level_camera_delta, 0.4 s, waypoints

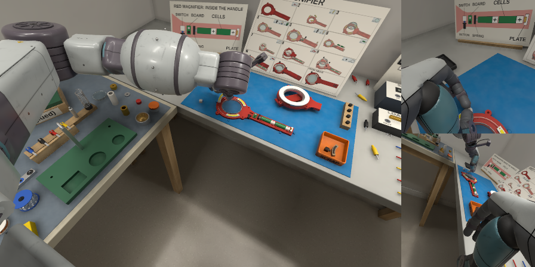R 519 431 106, -17 98 10, -62 -18 76, 38, tips 21 29 153, 30 87 155, 6 87 154. L 83 463 529, 29 93 24, 62 1 -78, 0, tips 24 -44 134, 28 -67 136, 9 -55 79. Base. Camera 500, 0 80 60, 100 0 0

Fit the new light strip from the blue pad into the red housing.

R500500500t500501500i500500500m500500500 L499511499493492491501t501495497i501506497m500500500 B500500500
